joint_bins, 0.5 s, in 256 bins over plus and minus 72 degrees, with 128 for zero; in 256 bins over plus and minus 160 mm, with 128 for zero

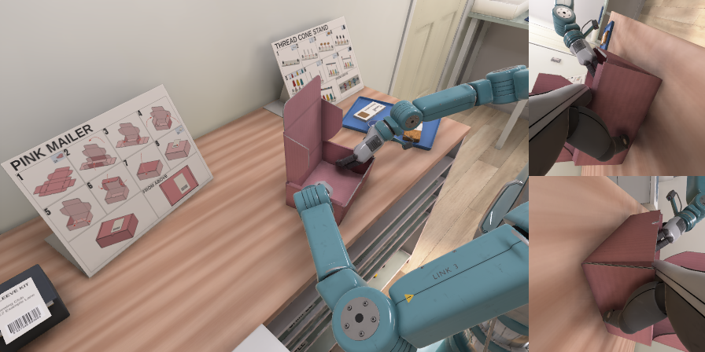R joints 59 38 -80 92 61 -24 -58, 545 -83 22, 66 7 -75, -12 99 -1, 4, tips 15 35 124, 20 54 123, 4 55 125. L joints 39 43 -52 98 71 -38 -62, 513 142 25, 49 -9 -87, -8 99 -14, 11, tips 14 -36 122, 21 -62 123, 4 -61 123. Torso joints 327. Base. Camera 157 703 698, 51 -56 -65, -74 -67 0

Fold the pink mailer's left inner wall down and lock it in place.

128 128 128 128 128 128 128 0 129 129 127 128 128 128 128 128 128 126 129 131 122 152 130 104 1 128 129 129 128 128 128 128 128 128 128 128 128 128
